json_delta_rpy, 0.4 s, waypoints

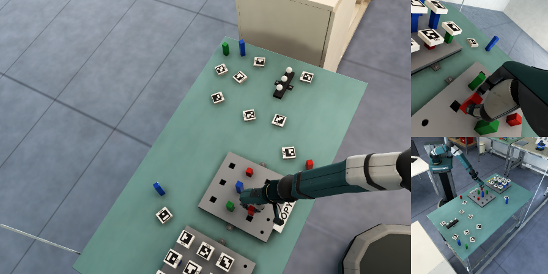R 445 559 93, -9 8 -99, 72 70 -1, 8, tips 16 31 125, 16 61 126, 6 45 62. Base. Camera 120 678 1322, 47 -7 -88, -40 -90 -15

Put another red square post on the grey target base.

{"arm": {"position": {"x": -7.2, "y": 13.7, "z": -17.2}, "rotation": {"roll": 0.5, "pitch": 0.1, "yaw": 0.8}, "grip": 0.00, "thumb": {"thumb_x": 1.7, "thumb_y": 9.8, "thumb_z": -2.3}, "index": {"index_x": 0.3, "index_y": -9.2, "index_z": -2.4}, "middle": {"middle_x": 0.0, "middle_y": 0.0, "middle_z": -0.1}}}
